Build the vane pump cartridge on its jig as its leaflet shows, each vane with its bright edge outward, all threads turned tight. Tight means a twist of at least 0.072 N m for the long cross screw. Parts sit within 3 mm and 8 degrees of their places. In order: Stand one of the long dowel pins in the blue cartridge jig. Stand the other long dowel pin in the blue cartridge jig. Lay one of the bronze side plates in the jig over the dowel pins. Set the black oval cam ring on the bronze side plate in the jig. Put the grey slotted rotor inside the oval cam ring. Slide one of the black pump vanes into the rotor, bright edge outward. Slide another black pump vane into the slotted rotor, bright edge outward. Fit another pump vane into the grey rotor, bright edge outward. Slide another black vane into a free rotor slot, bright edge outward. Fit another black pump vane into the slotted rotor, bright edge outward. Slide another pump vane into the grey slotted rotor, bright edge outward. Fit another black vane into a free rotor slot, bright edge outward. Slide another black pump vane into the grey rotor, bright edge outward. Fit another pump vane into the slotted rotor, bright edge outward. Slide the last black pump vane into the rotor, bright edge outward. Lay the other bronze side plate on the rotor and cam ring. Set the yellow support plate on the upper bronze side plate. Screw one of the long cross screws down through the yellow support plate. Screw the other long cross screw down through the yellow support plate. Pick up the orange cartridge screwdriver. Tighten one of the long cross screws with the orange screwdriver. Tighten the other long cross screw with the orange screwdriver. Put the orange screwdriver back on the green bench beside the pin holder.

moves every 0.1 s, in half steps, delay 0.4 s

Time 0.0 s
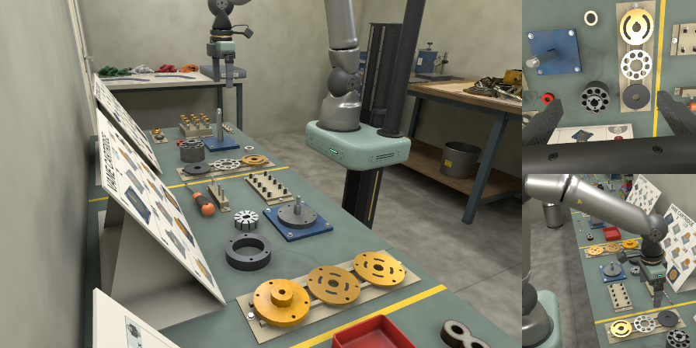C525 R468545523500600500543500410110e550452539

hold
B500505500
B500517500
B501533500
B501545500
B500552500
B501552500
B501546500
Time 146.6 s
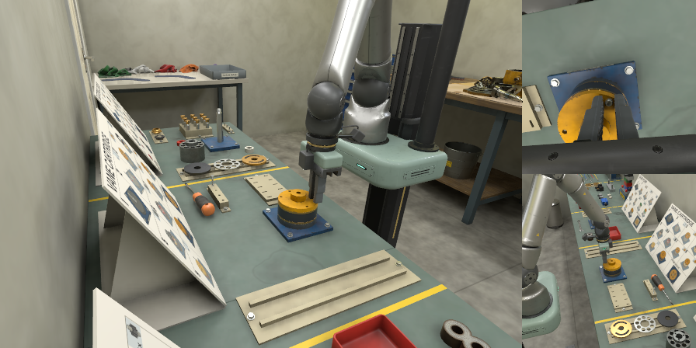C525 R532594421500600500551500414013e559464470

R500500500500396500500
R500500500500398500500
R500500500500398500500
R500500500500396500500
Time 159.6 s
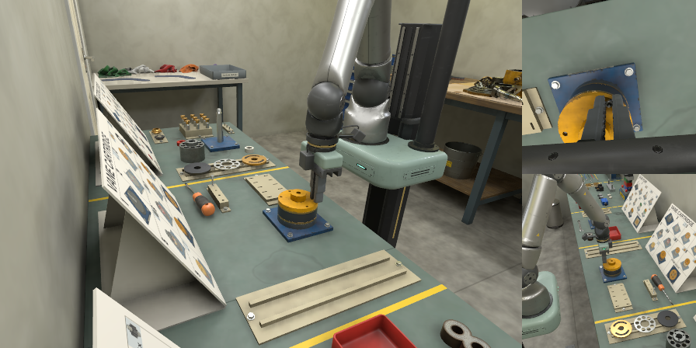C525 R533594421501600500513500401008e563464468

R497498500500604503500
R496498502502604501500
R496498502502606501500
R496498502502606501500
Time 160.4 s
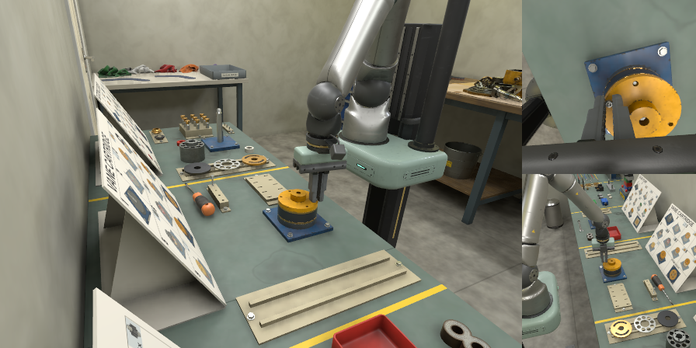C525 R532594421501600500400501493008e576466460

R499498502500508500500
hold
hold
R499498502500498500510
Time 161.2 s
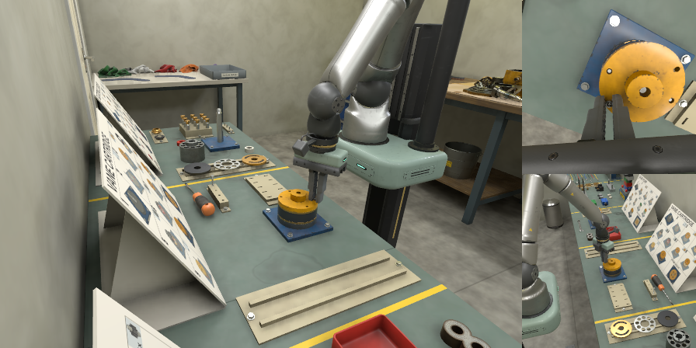C525 R532594421500600500418500557009e581468457

R500500500500432500500
R500500500500404500500
R500500500500396500500
R500500500500396500500
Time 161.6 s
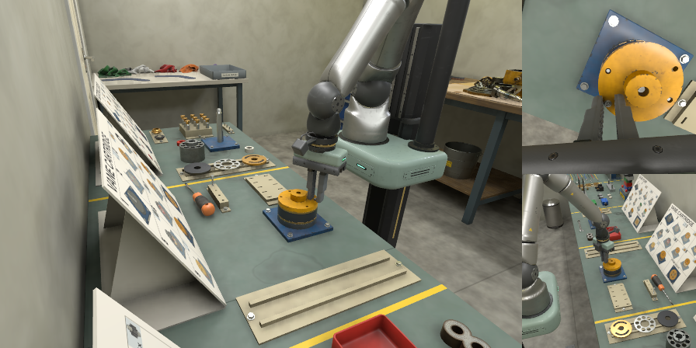C525 R532594421500600500413500550013e580468457

R500500500500394500500
R500500500500394500500
R500498500500396500500
R502500501500396500500
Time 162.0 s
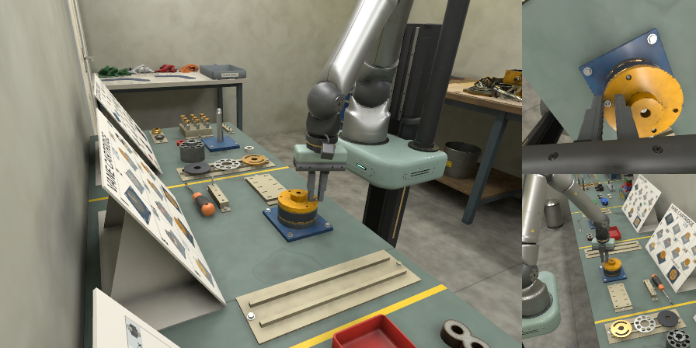C525 R532594421500600500403500476013e574466461

R500500500500396500500
R500500500500396500500
R500500500500396500500
R500500500500396500500
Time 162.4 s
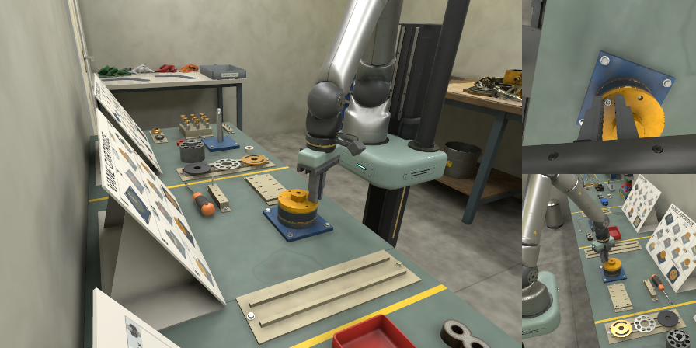C525 R532594421500600500452500412013e567464465

R500500500501396498500
R500500500501396498500
R500500500500396500500
R500500500500394500500
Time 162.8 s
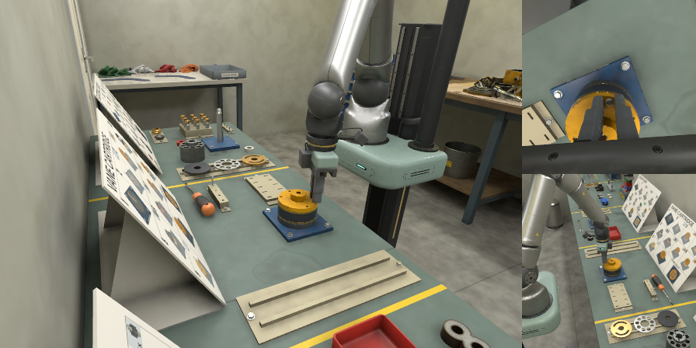C525 R532594421500600500530500405013e561464469

R500500500500396500500
R500500500500396500500
R500500500500396500500
R500500500500396500500
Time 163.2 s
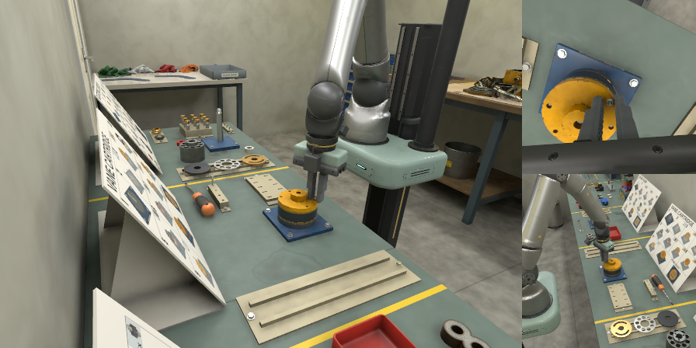C525 R532594421500600500590500457013e555464472

R500500500500396500500
R500500500500396500500
R500500500500394500500
R500500500500396500500
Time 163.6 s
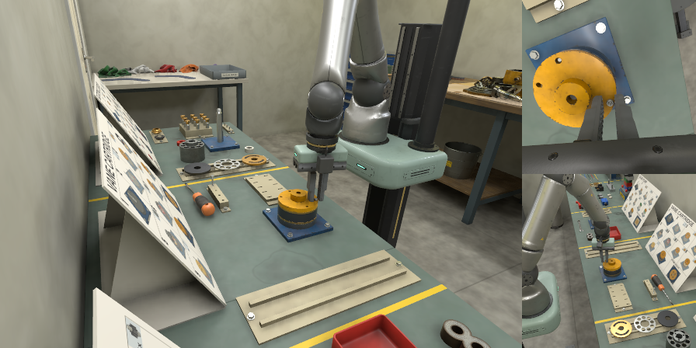C525 R532594421500600500594500535013e549465476

R500500500500396500500
R500500500500396500500
R500502500500396500500
R500500500501394498500
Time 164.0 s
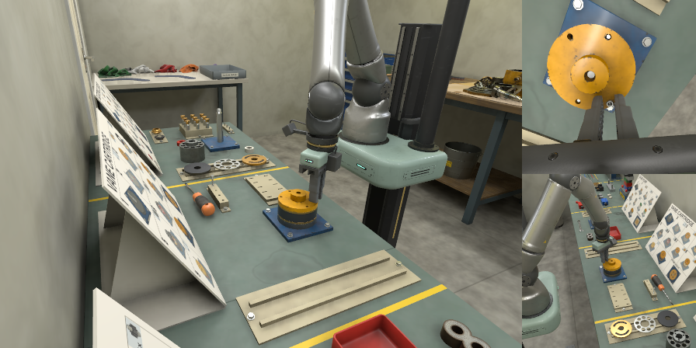C525 R532594421500600500539500592013e542467480

R500500500501396498500
R500500500500396500500
R500500500500396500500
R500500500498420499500
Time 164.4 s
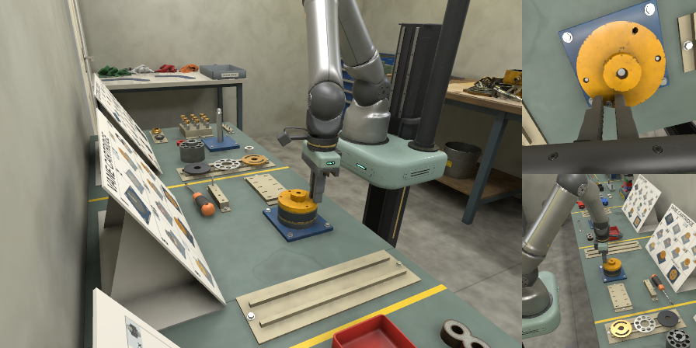C525 R532594421500600500459500591013e534471484

R500500500498462499500
hold
hold
hold
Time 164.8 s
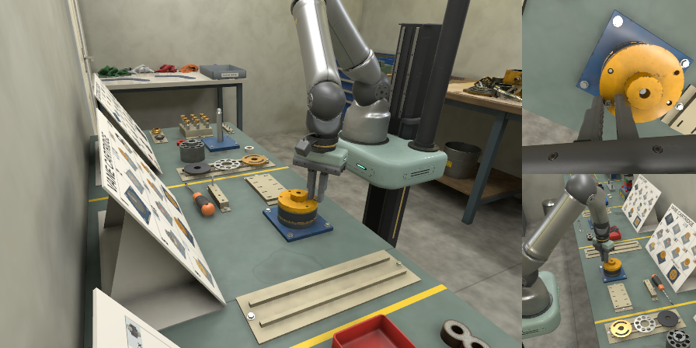C525 R532594421500600500409500541013e526475488

R500502500
R500504500500500500487
hold
hold
hold
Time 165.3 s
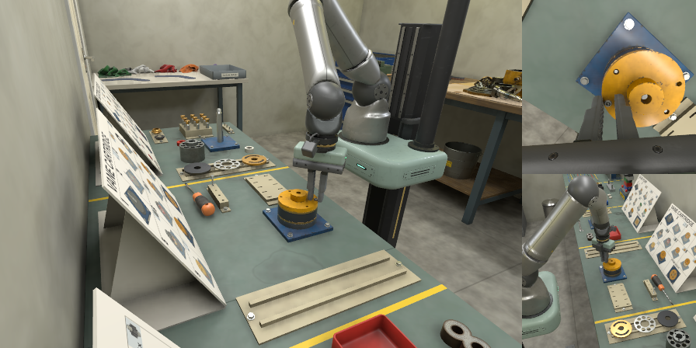C525 R532594421500600500407500537013e526475489

R499500502500508500500
R499500502500546500500
R499500502502586501500
R499500502502602501500
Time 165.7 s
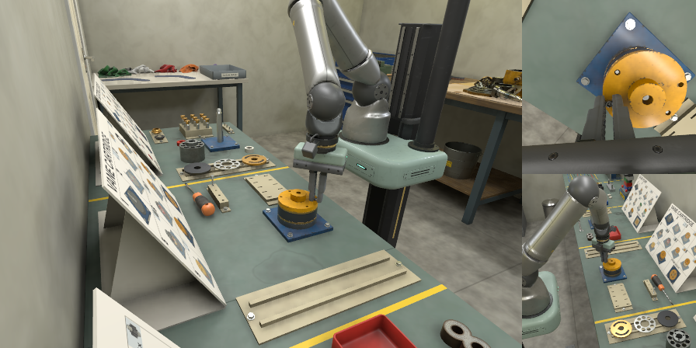C525 R532594421500600500407500537008e526476488

R499500502502604501500
R499500502500604500500
R499500502500606500500
R500500500502606501500
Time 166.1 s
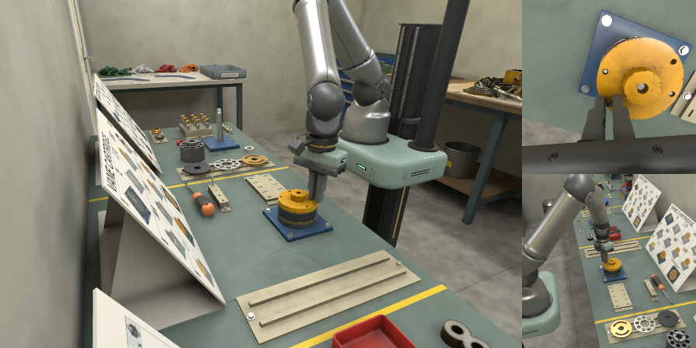C525 R532594421500600500448500585008e531472485

R500500500502604501500
R500500500500604500500
R498500499500604500500
R498500499500604500500
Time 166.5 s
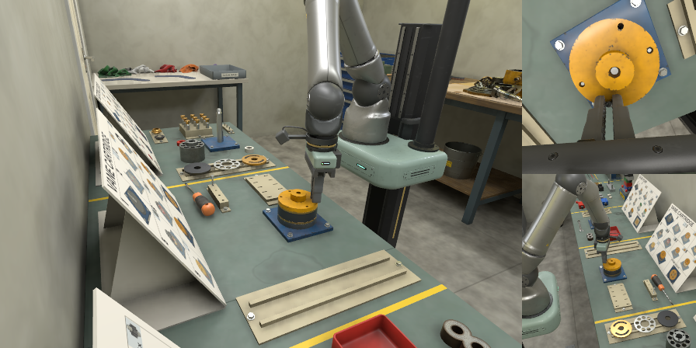C525 R532594421500600500517500599008e540468481

R498500499500606500500
R498500499500606500500
R498500499502604501500
R498500499502604501500
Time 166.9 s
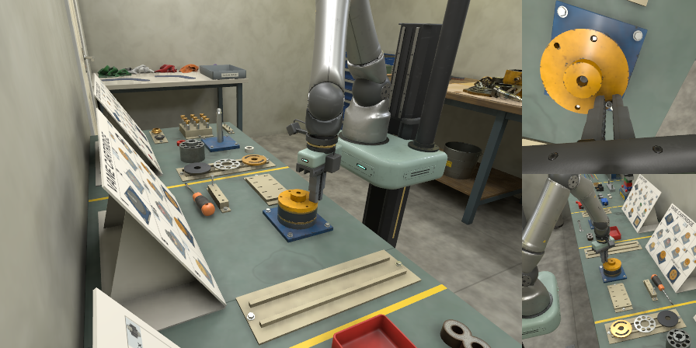C525 R532594421500600500583500556008e547466477

R497500498500604500500
R497500498499604502500
R497500498499604502500
R497500498500606500500
